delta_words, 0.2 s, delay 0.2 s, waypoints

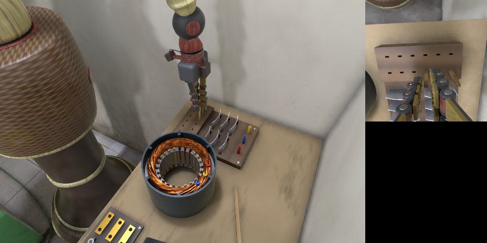R 26 576 568, 8 99 -6, 50 1 87, 13. Camera 684, -3 76 65, 100 4 0

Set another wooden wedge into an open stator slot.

R down 4 ccw 1 close 13
